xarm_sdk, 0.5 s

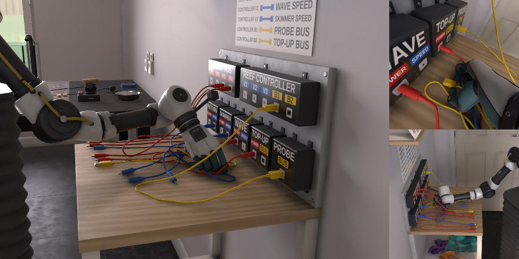R 493 -523 -4, 36 -16 -92, -41 -91 0, 4, tips 18 33 106, 20 59 109, 6 45 66, -10 41 57, -21 40 52. Base. Camera -252 -1156 373, 69 68 -26, 70 -71 1
arm.set_servo_cartesian([493.4, -522.7, -3.6, -179.7, -23.1, -24.1])
arm.set_gripper_position(36)
arm.move_thumb(17.6, 33.0, 106.4)
arm.move_index(19.7, 58.9, 108.5)
arm.move_middle(6.4, 45.2, 66.2)
arm.move_ring(-9.5, 41.0, 57.2)
arm.move_little(-21.3, 40.3, 52.1)
base.move(0.0, 0.0, 0.0)

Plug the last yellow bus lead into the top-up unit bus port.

arm.set_servo_cartesian([484.4, -523.7, 37.6, -180.0, -27.2, -25.6])
arm.set_gripper_position(0)
arm.move_thumb(18.5, 43.0, 101.5)
arm.move_index(20.8, 47.0, 102.5)
arm.move_middle(6.4, 45.2, 63.2)
arm.move_ring(-9.9, 42.4, 55.7)
arm.move_little(-21.4, 41.5, 50.9)
base.move(0.1, 0.0, 0.0)
